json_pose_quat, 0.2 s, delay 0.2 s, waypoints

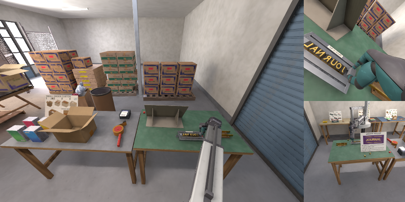R 550 -469 61, -9 3 -100, 94 -31 -9, 4, tips 15 30 122, 15 65 123, 7 33 70, -8 29 65, -17 31 57. Base. Camera 40 145 786, 83 -23 -51, -27 -96 0
{"arm": {"position": [0.550, -0.469, 0.061], "rotation": [0.037, -0.810, -0.584, 0.028], "gripper": 0.004, "thumb": [0.015, 0.030, 0.122], "index": [0.015, 0.065, 0.123], "middle": [0.007, 0.033, 0.070], "ring": [-0.008, 0.029, 0.065], "little": [-0.017, 0.031, 0.057]}, "base": [0.000, 0.000, 0.000]}

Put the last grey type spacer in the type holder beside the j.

{"arm": {"position": [0.551, -0.466, 0.054], "rotation": [0.037, -0.810, -0.585, 0.028], "gripper": 0.000, "thumb": [0.016, 0.043, 0.117], "index": [0.017, 0.051, 0.120], "middle": [0.007, 0.032, 0.071], "ring": [-0.008, 0.029, 0.063], "little": [-0.016, 0.030, 0.058]}, "base": [0.000, 0.001, 0.000]}
